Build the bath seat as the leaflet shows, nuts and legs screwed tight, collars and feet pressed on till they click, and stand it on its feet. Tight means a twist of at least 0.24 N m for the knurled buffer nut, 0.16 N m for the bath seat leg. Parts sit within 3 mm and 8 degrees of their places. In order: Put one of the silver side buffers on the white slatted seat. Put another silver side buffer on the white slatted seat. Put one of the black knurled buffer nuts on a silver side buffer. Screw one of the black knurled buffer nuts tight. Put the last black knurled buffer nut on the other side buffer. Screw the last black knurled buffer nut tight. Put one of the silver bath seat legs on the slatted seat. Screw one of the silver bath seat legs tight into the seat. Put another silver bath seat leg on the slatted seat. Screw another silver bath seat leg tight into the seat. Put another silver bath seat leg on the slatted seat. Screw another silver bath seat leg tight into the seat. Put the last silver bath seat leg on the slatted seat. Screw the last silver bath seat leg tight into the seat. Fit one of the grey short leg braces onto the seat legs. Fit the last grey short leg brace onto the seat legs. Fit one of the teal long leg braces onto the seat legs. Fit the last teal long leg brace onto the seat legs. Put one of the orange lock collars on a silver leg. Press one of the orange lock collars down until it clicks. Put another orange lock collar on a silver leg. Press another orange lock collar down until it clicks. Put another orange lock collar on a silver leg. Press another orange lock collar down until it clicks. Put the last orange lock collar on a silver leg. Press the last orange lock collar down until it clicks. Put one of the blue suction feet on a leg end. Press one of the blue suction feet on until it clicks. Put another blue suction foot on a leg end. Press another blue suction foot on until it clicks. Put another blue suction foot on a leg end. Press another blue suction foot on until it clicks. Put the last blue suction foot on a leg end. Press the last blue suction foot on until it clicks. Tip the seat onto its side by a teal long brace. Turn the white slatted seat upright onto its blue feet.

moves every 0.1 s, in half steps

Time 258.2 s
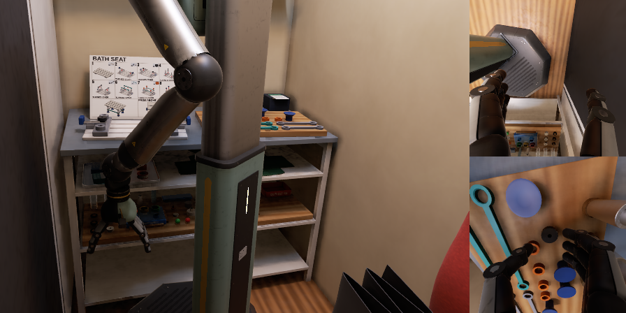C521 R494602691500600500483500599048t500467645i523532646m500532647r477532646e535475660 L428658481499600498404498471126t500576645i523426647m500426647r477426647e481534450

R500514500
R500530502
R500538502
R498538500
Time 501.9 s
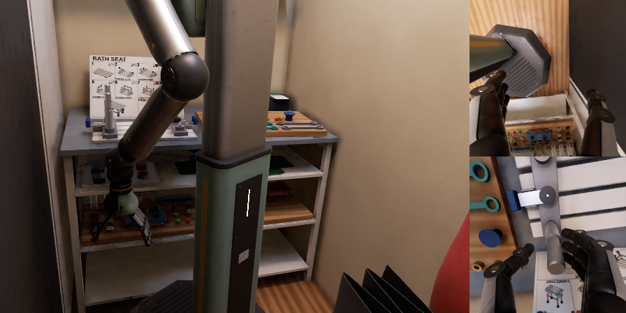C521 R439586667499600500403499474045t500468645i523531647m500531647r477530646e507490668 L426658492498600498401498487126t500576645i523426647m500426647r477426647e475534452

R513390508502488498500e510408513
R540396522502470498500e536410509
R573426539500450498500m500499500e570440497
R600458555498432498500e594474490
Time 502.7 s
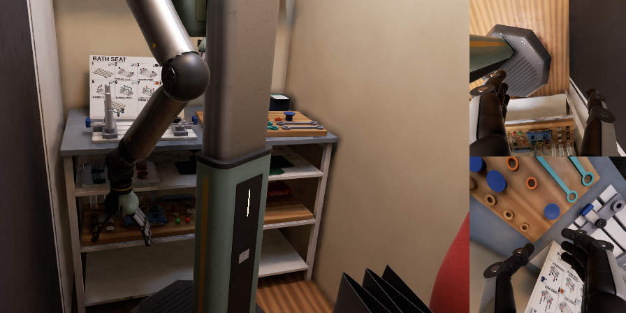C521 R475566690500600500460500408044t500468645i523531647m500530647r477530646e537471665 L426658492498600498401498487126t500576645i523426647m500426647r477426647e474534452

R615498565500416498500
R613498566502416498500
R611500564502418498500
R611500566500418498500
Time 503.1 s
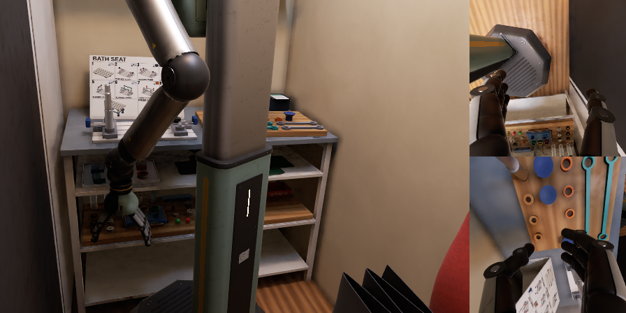C521 R500566705500600500521500402044t500468645i523531647m500530647r477530646e550472659 L426658492498600498401498487126t500576645i523426647m500426647r477426647e474534452

R611500566500418500500
R614504567500418500500
R607510562500422498500
R595518554502428498500
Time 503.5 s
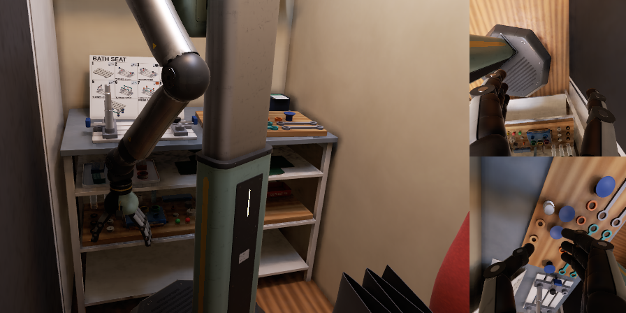C521 R524568720500600500573500431044t500468645i523531647m500530647r477530646e553473657 L426658492498600498401498487126t500576645i523426647m500426647r477426647e474534452

R571524542502444500500
R542528524502466500500
R518522511502484498500
hold
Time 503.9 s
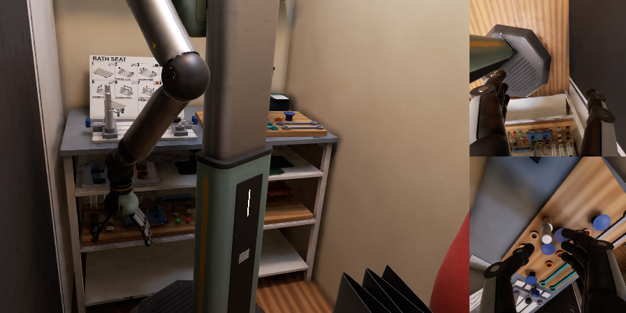C521 R532574725501600500586499449044t500468645i523531647m500530647r477530646e550474659 L426658492498600498401498487126t500576645i523426647m500426647r477426647e474534452

R500500498
hold
hold
R498512498
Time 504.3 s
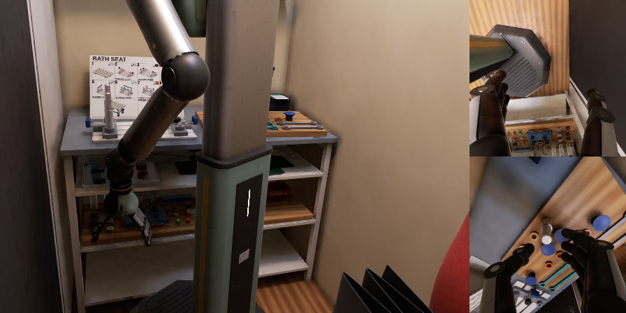C521 R532574725501600500586500449044t500468645i523531647m500530647r477530646e549474659 L426658492498600498401498487126t500576645i523426647m500426647r477426647e474534452

R496534501500500502500
R496554503
R498570500
R498574498e466522515
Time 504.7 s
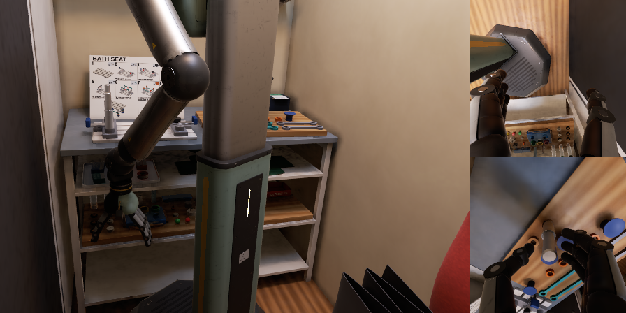C521 R532588726500600500586500449044t500468645i523531647m500530647r477530646e544478661 L426658492498600498401498487126t500576645i523426647m500426647r477426647e474534452

R500566498
R498550500
R502536498
R499520496
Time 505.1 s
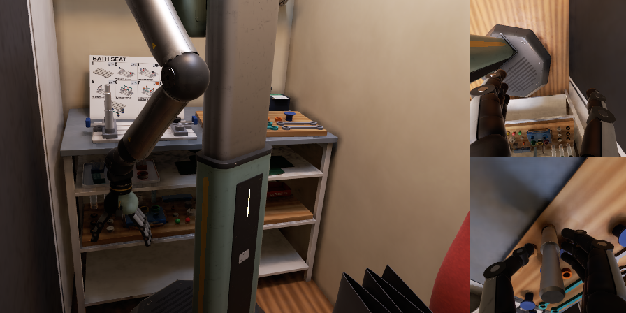C521 R532599726500600500586500449044t500468645i523531647m500530647r477530646e538483663 L426658492498600498401498487126t500576645i523426647m500426647r477426647e474534452

hold
hold
R502496498
Rm500499500
Rt500503500i500496500m500496500r500497500
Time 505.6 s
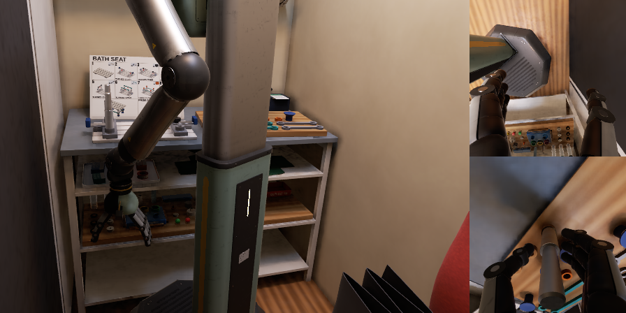C521 R532599726500600500586500449044t500468645i523531647m500530647r477530646e538483663 L426658492498600498401498487126t500576645i523426647m500426647r477426647e474534452

Rt500507500i500493500m500492500r500493500
Rt500510500i500490500m500490500r500490500
Rt500511500i500488500m500488500r500489500
Rt500511500i500490500m500494500r500490500
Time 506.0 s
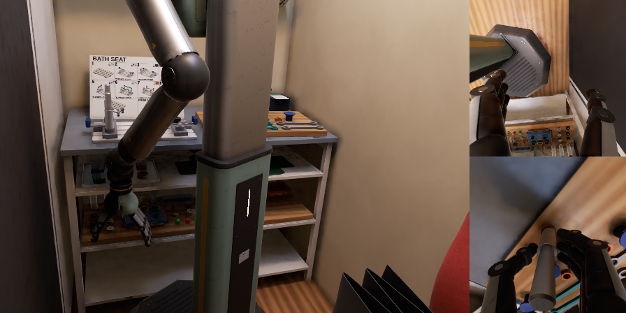C521 R532599726500600500586500449028t500476645i523522647m500522647r477521646e538483663 L426658492498600498401498487126t500576645i523426647m500426647r477426647e474534452

Rt500499500i500495500m500500499r500495500
Rt500501500i500499500m500496499r500501500
Rt500504498i500499499m500492497r500500499
Rt500509497i500497499m500491498r500498499
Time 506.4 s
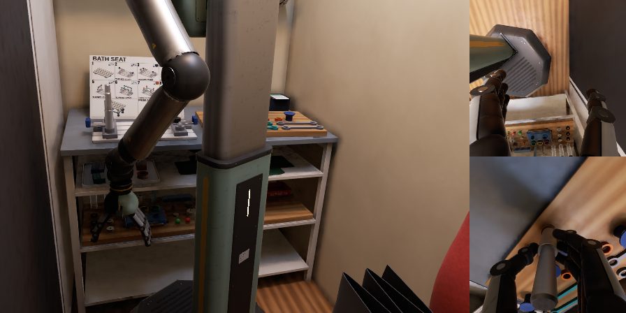C521 R532599726500600500586500449028t500477645i523517647m500522647r477517646e538483663 L426658492498600498401498487126t500576645i523426647m500426647r477426647e474534452

Rt500512496i500496498m500491497r500496498
R500488498
R499472496m500489497
R499462496t500508497r500499500
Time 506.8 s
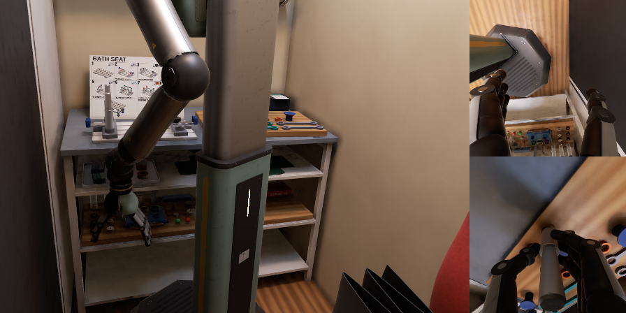C521 R532597726500600500586500449026t500480644i523513645m500524647r477514645e540482663 L426658492498600498401498487126t500576645i523426647m500426647r477426647e474534452

R499464496
R500474498m500487496
R500486498
hold
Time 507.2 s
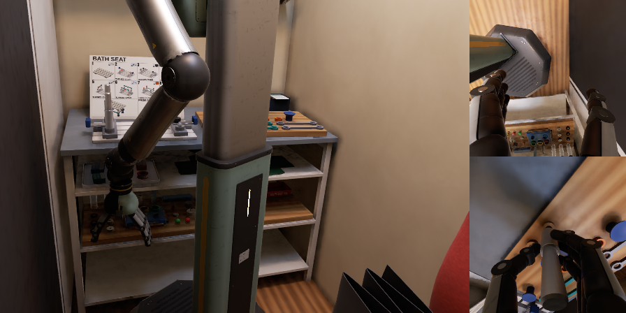C521 R532592726500600500586500449026t500480644i523513645m500524648r477513645e542480662 L426658492498600498401498487126t500576645i523426647m500426647r477426647e474534452

hold
R497494496500498500500
R492480487500490500500
R482466476500480500500
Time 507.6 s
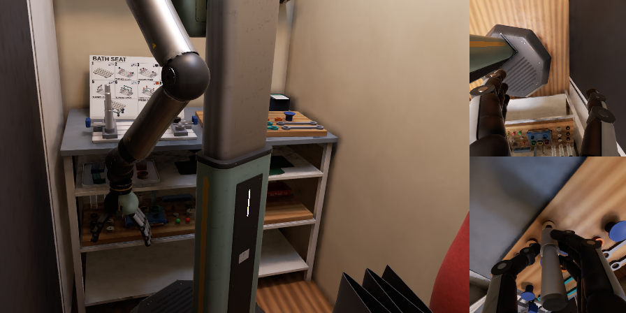C521 R531590725500600500588500452026t500480644i523513645m500524648r477513645e543479662 L426658492498600498401498487126t500576645i523426647m500426647r477426647e474534452

R464462453500460500500
R445470432498438500500
R433480419498426500500
R426488414500420500500
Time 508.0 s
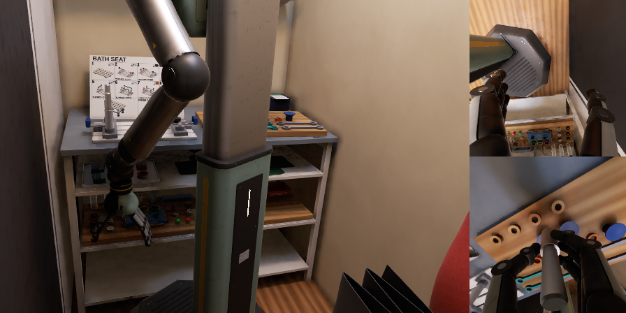C521 R520584712500600500600500492026t500480644i523513645m500524648r477513645e553475657 L426658492498600498401498487126t500576645i523426647m500426647r477426647e474534452

R423494411500416500500
R426500412498416500500
R426504412498416500500
R428508414498420500500
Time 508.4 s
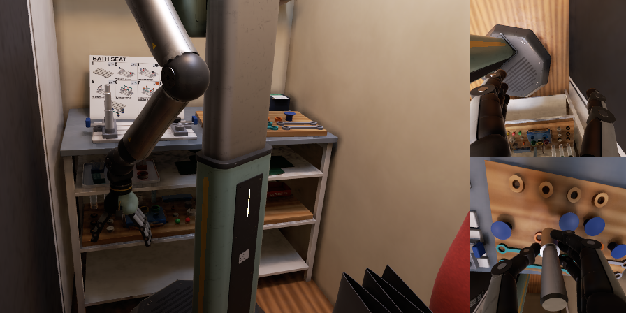C521 R504584693500600500584500554026t500480644i523513645m500524648r477513645e555475655 L426658492498600498401498487126t500576645i523426647m500426647r477426647e474534452

R431516420498424500500
R441522430498434500500e471500521
R460526452500456502500e472500516
R478526473500476502500
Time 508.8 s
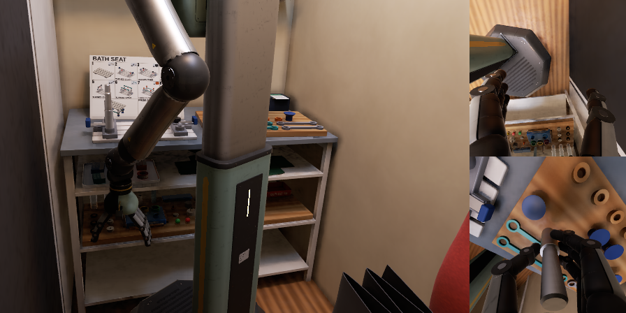C521 R492589678500600500550500587026t500480644i523513645m500524648r477513645e550475659 L426658492498600498401498487126t500576645i523426647m500426647r477426647e474534452

R492518485
hold
R502498498500500500500
hold
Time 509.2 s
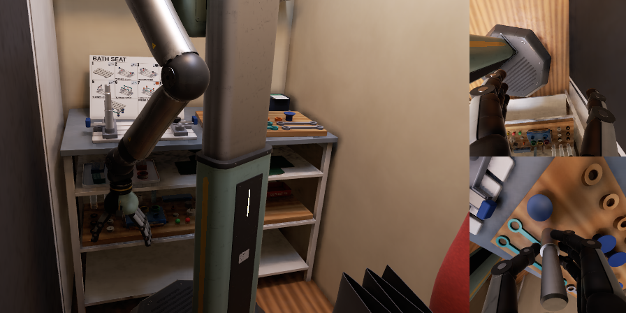C521 R491592676500600500545500589026t500480644i523513645m500524648r477513645e548476660 L426658492498600498401498487126t500576645i523426647m500426647r477426647e474534452

R500496498 B500500499
B501503491
B504508475
Rt500506498m500486496 B507514458
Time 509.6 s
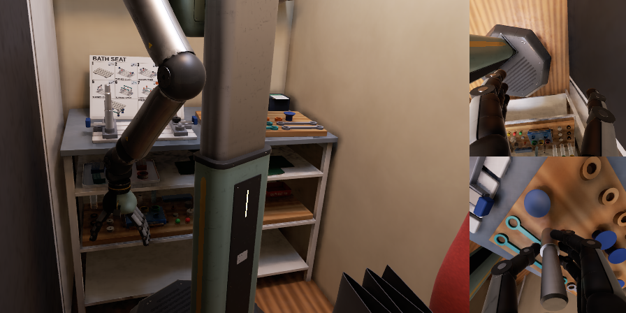C521 R495592676500600500548500587026t500480644i523513645m500524648r477513645e551476657 L424658493498600498400498491126t500576645i523426647m500426647r477426647e470534452

B510519445
B511521438
B511521436
B510520438
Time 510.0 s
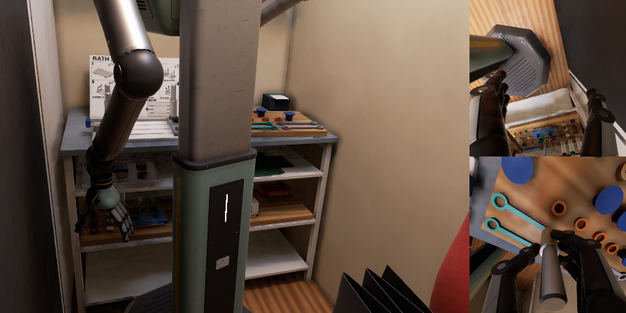C521 R511591667500600500563500577026t500480644i523513645m500523648r477513645e564476639 L409658501498600499400498509126t500576645i523426647m500426647r477426647e448534452

B509518444
B507514457
B505509473
hold
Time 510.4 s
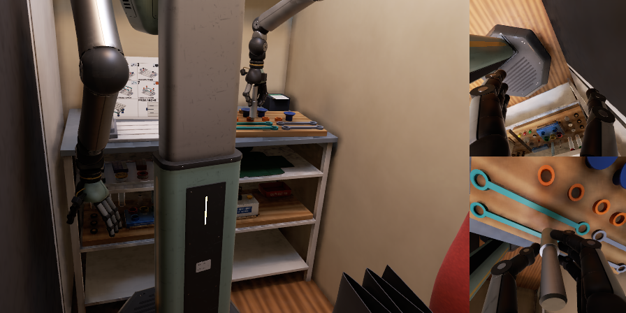C521 R523591660500600500573500568026t500480644i523513645m500523648r477513645e572476624 L400658508498600499402498522126t500576645i523426647m500426647r477426647e432534455

hold
hold
hold
hold
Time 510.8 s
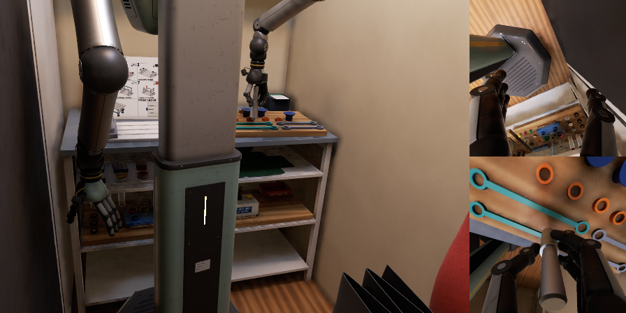C521 R524592660500600500573500568026t500480644i523513645m500523648r477513645e572476624 L400658509498600499402498522126t500576645i523426647m500426647r477426647e432534455

hold
hold
hold
hold
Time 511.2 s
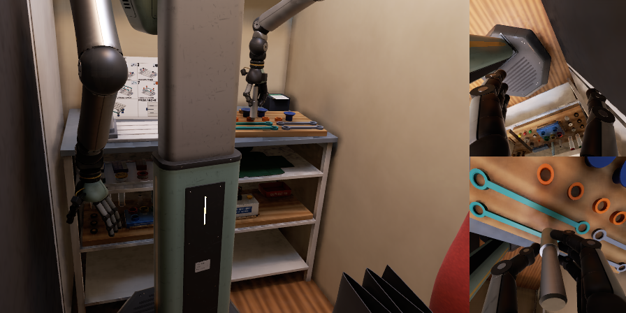C521 R524592660500600500573500568026t500480644i523513645m500523648r477513645e572476624 L400658508498600499402498522126t500576645i523426647m500426647r477426647e432534455

R489478496500496500500
R472460492500492500500
R441460487502484500500
R416468481500478498500
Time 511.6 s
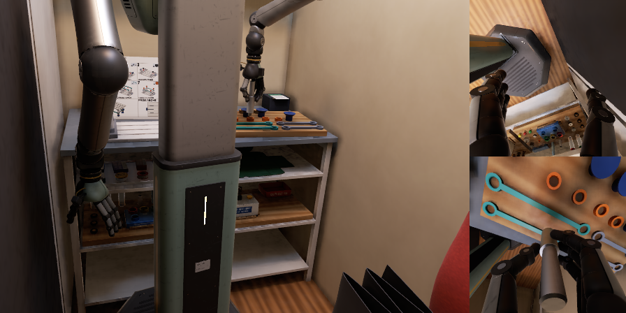C521 R517586658499600500568500573026t500480644i523513645m500523648r477513645e571475626 L400658508498600499402498522126t500576645i523426647m500426647r477426647e432534455

R402478481500474498500
R398488481500470500500
R393494478500468500500e422494561
R399498475500472500500e421496555
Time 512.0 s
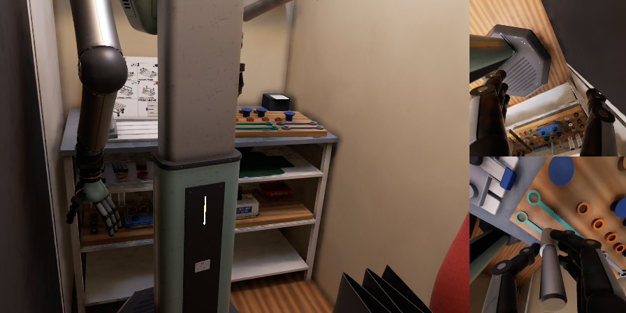C521 R495583654501600500551500586026t500480644i523513645m500523648r477513645e556474638 L400658509498600499402498522126t500576645i523426647m500426647r477426647e432534455

R398496469500472502500e417498549
R399498463500470500500
R405496460500470500500
R404496454500470502500
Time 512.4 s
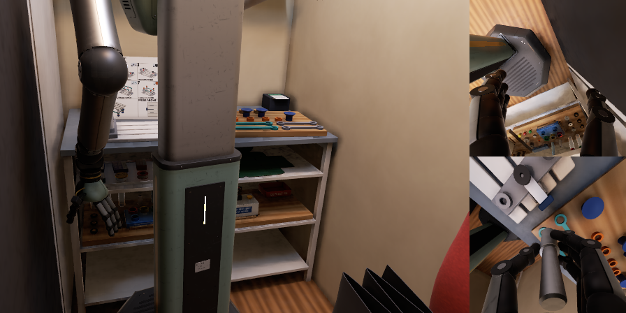C521 R473583647500600500530500595026t500480644i523513645m500523648r477513645e537474648 L400658509498600499402498522126t500576645i523426647m500426647r477426647e432534455

R413498445500470500500
R417500436500470500500
R427510434500474500500
R436522439500476502500e414518507
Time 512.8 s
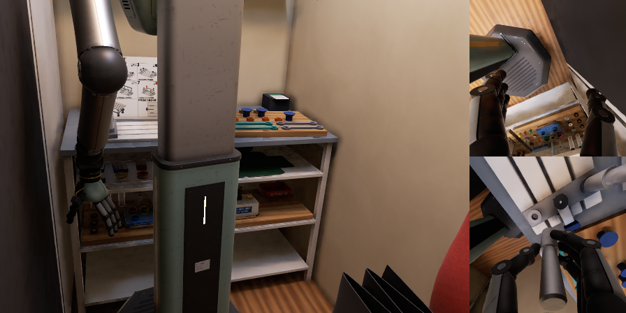C521 R456584633501600500509500600026t500480644i523513645m500523648r477513645e517477652 L400658509498600499402498522126t500576645i523426647m500426647r477426647e432534455

R455530456500484502500
R481532479500492500500
R495520491
hold
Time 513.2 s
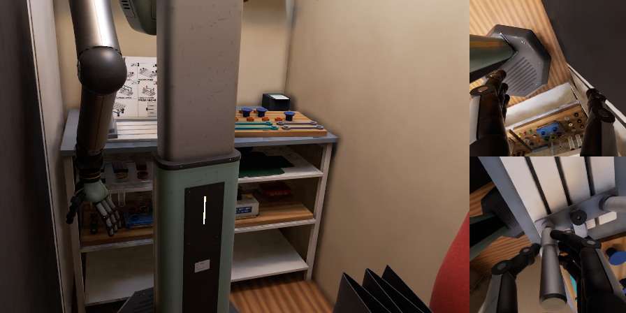C521 R449590627500600500501500600026t500480644i523513645m500523648r477513645e507481653 L400658508498600499402498522126t500576645i523426647m500426647r477426647e432534455

hold
R502498500
hold
R500504498
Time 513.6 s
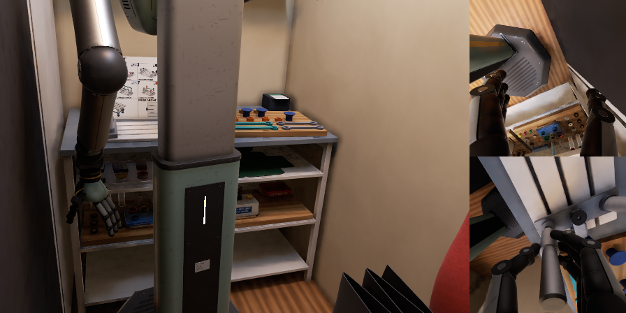C521 R449590627500600500501500600026t500480644i523513645m500523648r477513645e507481653 L400658508498600499402498522126t500576645i523426647m500426647r477426647e432534455

R502508498
R502510498502500502500
R500508498
R500508498
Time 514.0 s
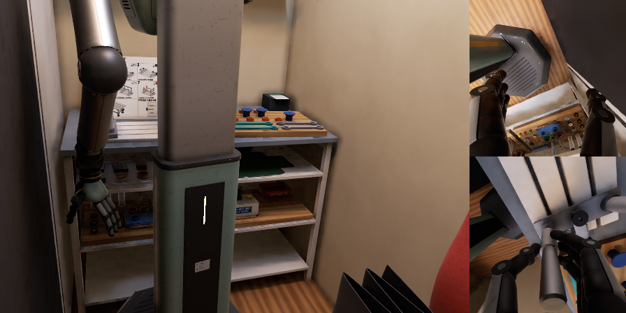C521 R449592627499600501501499600026t500480644i523513645m500523648r477513645e507482652 L400658508498600499402498522126t500576645i523426647m500426647r477426647e432534455

R500510498
R502510498
R502510498
R502510498
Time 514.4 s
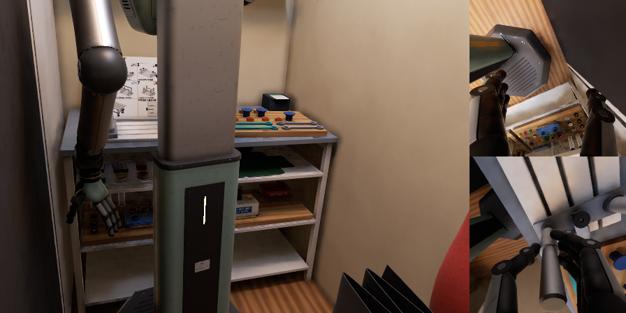C521 R449595627499600501501499600026t500480644i523513645m500523648r477513645e507484652 L400658508498600499402498522126t500576645i523426647m500426647r477426647e432534455

R502510498
R500506498
R502498498
hold
